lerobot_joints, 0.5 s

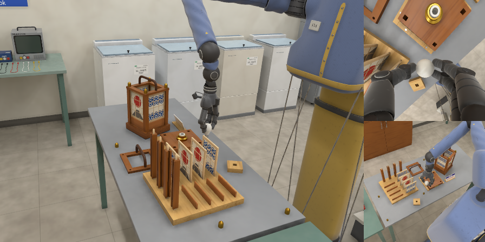R joints 101 34 -134 120 -52 -10 -42, 597 -189 962, 0 1 -100, -85 -53 -1, 36, tips 0 -30 176, 15 28 178, -15 28 178. Torso joints 912. Base. Camera 1362 958 1620, -43 -80 -42, -89 46 4
{"j1.pos": 100.9, "j2.pos": 33.6, "j3.pos": -133.7, "j4.pos": 119.8, "j5.pos": -52.2, "j6.pos": -9.8, "j7.pos": -42.5, "grip.pos": 23, "thumb_x.pos": 0.0, "thumb_y.pos": -30.1, "thumb_z.pos": 176.3, "index_x.pos": 15.2, "index_y.pos": 28.0, "index_z.pos": 178.1, "middle_x.pos": -15.2, "middle_y.pos": 28.2, "middle_z.pos": 177.8, "t1.pos": 911.6, "forward.pos": 0.0, "left.pos": 0.0, "turn_left.pos": 0.0}

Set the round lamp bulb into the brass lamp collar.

{"j1.pos": 107.4, "j2.pos": 37.9, "j3.pos": -141.4, "j4.pos": 117.3, "j5.pos": -47.6, "j6.pos": -4.8, "j7.pos": -98.7, "grip.pos": 14, "thumb_x.pos": 0.0, "thumb_y.pos": -16.3, "thumb_z.pos": 172.3, "index_x.pos": 15.2, "index_y.pos": 17.1, "index_z.pos": 175.3, "middle_x.pos": -15.2, "middle_y.pos": 18.5, "middle_z.pos": 175.0, "t1.pos": 913.7, "forward.pos": 0.0, "left.pos": 0.0, "turn_left.pos": 0.0}
